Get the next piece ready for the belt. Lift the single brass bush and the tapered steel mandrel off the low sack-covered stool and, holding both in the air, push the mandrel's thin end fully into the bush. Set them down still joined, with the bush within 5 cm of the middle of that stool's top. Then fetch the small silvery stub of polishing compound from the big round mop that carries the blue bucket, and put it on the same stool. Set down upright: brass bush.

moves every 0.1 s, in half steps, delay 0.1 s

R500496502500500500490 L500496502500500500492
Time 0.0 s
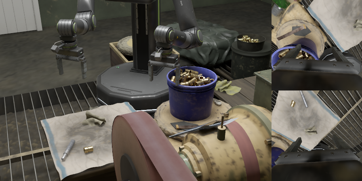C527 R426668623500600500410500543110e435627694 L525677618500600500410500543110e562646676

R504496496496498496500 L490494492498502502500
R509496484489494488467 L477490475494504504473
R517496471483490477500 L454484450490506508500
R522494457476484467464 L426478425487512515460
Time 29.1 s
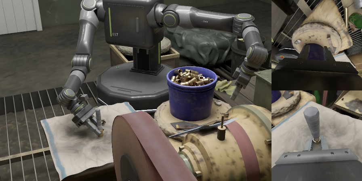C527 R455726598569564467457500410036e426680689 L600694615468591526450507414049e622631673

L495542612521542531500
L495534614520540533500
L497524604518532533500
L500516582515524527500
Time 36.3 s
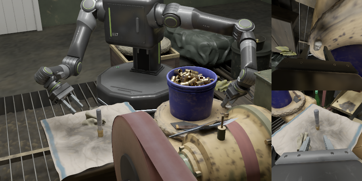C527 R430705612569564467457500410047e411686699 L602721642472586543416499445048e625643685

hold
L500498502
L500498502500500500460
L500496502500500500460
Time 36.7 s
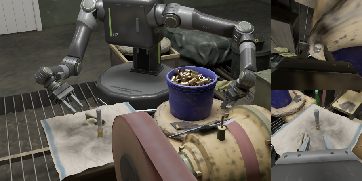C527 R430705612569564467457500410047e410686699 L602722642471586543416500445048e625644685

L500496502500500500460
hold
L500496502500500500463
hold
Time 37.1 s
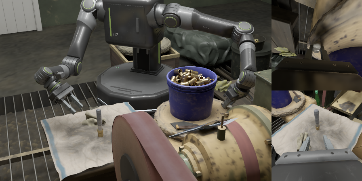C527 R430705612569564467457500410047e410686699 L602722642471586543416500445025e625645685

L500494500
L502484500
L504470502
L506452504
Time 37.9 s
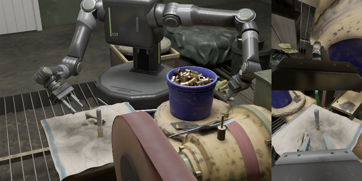C527 R430705612569564467457500410047e411686699 L603711642471586543416500445025e625627682

hold
L500494504
hold
hold
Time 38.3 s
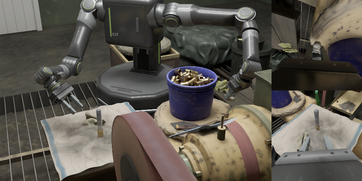C527 R430705612569564467457500410047e410686699 L603710642471586543416500445025e625626682

hold
R500490502 L500490502
R500482502e500482498 L500480502e500494502
R498470502e500468498 L500468504e502484504
R500460502e500460498 L500460504e502474504
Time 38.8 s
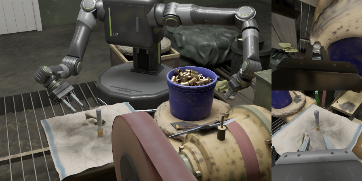C527 R430702612569564467457500410047e410683699 L603708642471586543416500445025e625622682

R500454502e500458498 L500452504e500462500
R500446502e500454496 L500442502e498446494
R500450502e500456496 L500446502e498454498
R500456502e500458498 L500454504e502468502
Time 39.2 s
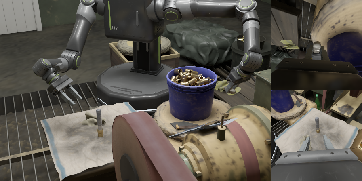C527 R430692612569564467457500410047e410674698 L603698642472586543416500445025e625610681

R500458502e500458498 L500458504e502472504
R500460502e500458498 L500458504e502474504
R500460502e500458498 L500456504e502472502
R500460502e500458498 L500456504e502474504
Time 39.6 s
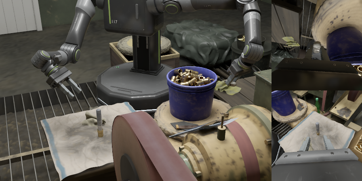C527 R430684612569564467457500410047e410665698 L604689642471586543416500445025e625602681

R500458502e500456498 L500456504e502472502
R500456502e500456496 L500454504e500468502
R500458502e500458498 L500454504e502472502
R500458502e500456498 L498456502e502474504
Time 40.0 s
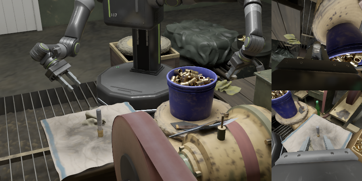C527 R430675612569564467457500410047e410656698 L604680642472586543416500445025e625593681

R500458502e500458498 L498456502e502472502
R500456502e500458496 L500456504e500470502
R498458502e500458496 L500456504e502472502
R498458502e500458498 L500456504e502472502
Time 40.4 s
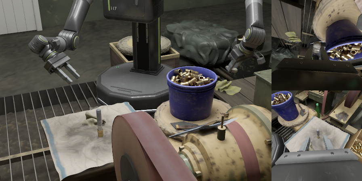C527 R430666612569564467457500410047e410648698 L603672642471586543416500445025e625584681

R500460502e500458498 L500458504e502476504
R500460502e502458498 L500458504e502474504
R500462502e500458498 L500458504e502476504
R500466502e502460498 L500462504e504486506
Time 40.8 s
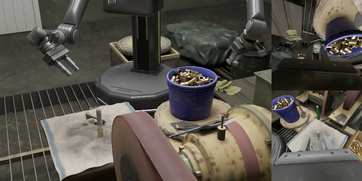C527 R430658612569564467457500410047e410639698 L604663642471586543416500445025e625576681

R500476502e502466500 L500472504e504500508
R500486502e502480498 Le502508506
Re500494498
hold
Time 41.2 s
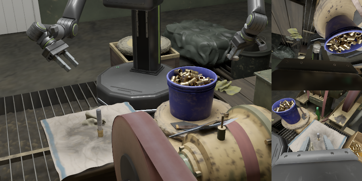C527 R430654612569564467457500410047e411635699 L604659642471586543416500445025e625575682

hold
L484492497498498502500
L461490490498496508500
L427488477501492518500
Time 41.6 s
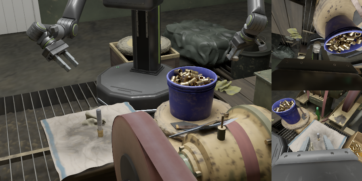C527 R430654612569564467457500410047e411635699 L601659641470585542417498444025e625577682

L398488467501490530500
L386488457502488534500
L385488447502488532500
L389492439503490526500
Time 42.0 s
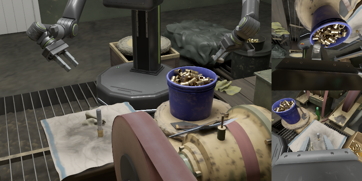C527 R430654612569564467457500410047e411635699 L579658632449576540424482438025e621599678

L393498435507490520500
L395506433508488510500
L399512435508488502500
L401520437510490496500
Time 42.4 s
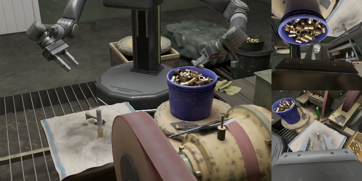C527 R430654612569564467457500410047e411635699 L555659617437567540431477431025e603621665

L401528441512490489500
L399534449513488483500
L398542459513488479500
L398550469511488477500
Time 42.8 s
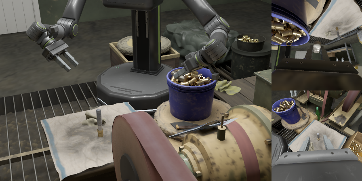C527 R430654612569564467457500410047e411635699 L533667604440568542436491424025e578632652

L401556479509488476500
L403562491507488476500
L406568498503490476500
L410574508499492478500
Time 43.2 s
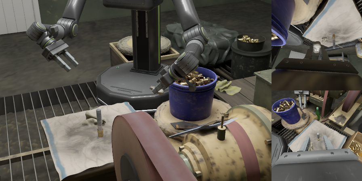C527 R430654612569564467457500410047e411635699 L511681600450575543443508418025e555637647

L415580516495492482500
L421584524491492486500
L425584530490494490500
L433586533488496495500
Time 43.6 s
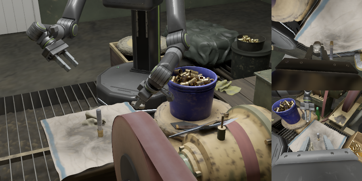C527 R430654612569564467457500410047e411636699 L492700604457582538449512415025e539643652

L440584535486496499500
L449574532486496503500
L461564528488498505500
L475552523490498504500
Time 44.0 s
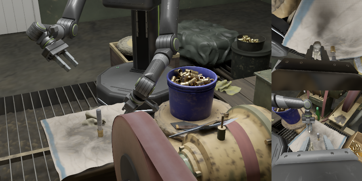C527 R430654612569564467457500410047e411636699 L479718611457585529451505413025e530647659

L485540517492498502500
L493526512
L500514506
L502510504
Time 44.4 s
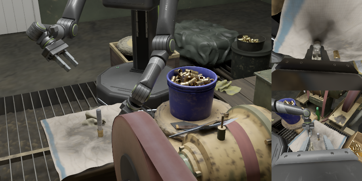C527 R430654612569564467457500410047e411636699 L476728614455586525452500413025e528648661

L502508502
L500502502
L502498502
hold
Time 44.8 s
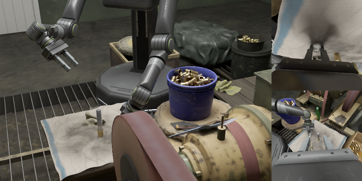C527 R430654612569564467457500410047e411635699 L476729614455586525452500412025e527647659

hold
hold
L502498504498500500524
hold
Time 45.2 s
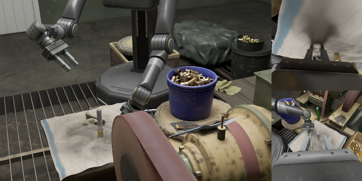C527 R430654612569564467457500410047e411635699 L476729614455586525452500413025e527647660

hold
hold
hold
hold
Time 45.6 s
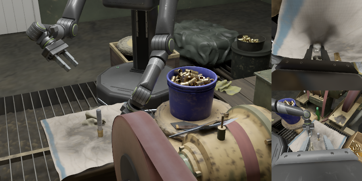C527 R430654612569564467457500410047e411635699 L476730614455586524452499413042e527647660

hold
hold
hold
hold
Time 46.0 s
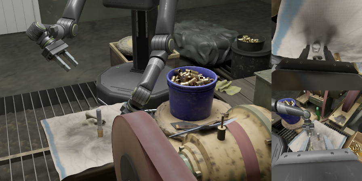C527 R430654612569564467457500410047e411635699 L476730614455586524452499413049e527647660

hold
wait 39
L502490502
L502480502
L500460500
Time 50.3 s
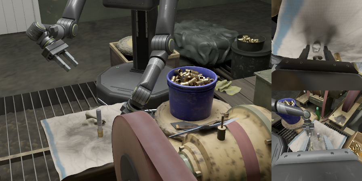C527 R430654612569564467457500410047e411635699 L476729614455586524452500412049e528648661

L502440500
L500420496
L496408492
L492412490
